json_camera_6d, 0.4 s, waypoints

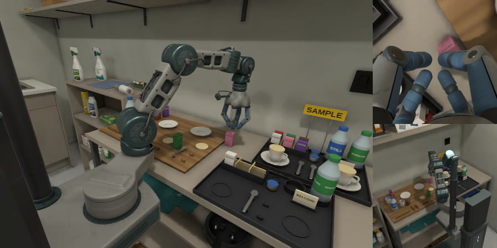R 218 3 870, -3 92 38, 48 -32 82, 20, tips 0 -19 158, 19 0 157, 0 19 157, -19 0 157. Base. Camera 1319, 3 -92 -39
{"arm": {"position": [0.218, 0.003, 0.870], "rotation": [-0.876, -0.211, 0.434, 0.481, -0.319, 0.817], "gripper": 0.020, "thumb": [0.000, -0.019, 0.158], "index": [0.019, 0.000, 0.157], "middle": [0.000, 0.019, 0.157], "ring": [-0.019, 0.000, 0.157]}, "base": [0.000, 0.000, 0.000]}

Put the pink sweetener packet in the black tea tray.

{"arm": {"position": [0.214, 0.012, 0.905], "rotation": [-0.811, -0.244, 0.532, 0.585, -0.301, 0.753], "gripper": 0.019, "thumb": [0.000, -0.019, 0.158], "index": [0.020, 0.000, 0.157], "middle": [0.000, 0.019, 0.158], "ring": [-0.019, 0.000, 0.158]}, "base": [0.000, 0.000, 0.000]}
